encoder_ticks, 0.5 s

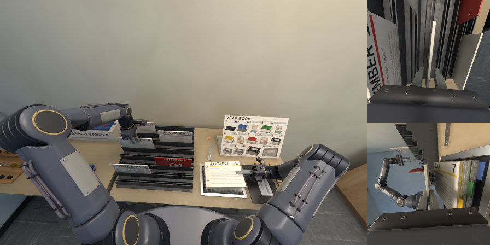R joints 42 61 -11 84 41 95 107, 369 -295 889, 0 99 -15, 0 -15 -99, 5. L joints 16 30 8 91 -28 59 -85, 490 321 1003, 0 0 -100, -100 1 0, 26. Torso joints 577. Base. Camera 55 4 1594, 71 4 -70, 5 -100 0
2530,2741,1918,3001,2519,3124,3261,5,2233,2387,2139,3087,1731,2717,1078,26,577,0,0,2048

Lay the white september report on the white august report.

2538,2780,1919,2972,2520,3118,3252,37,2233,2389,2138,3090,1729,2712,1080,0,577,0,0,2048
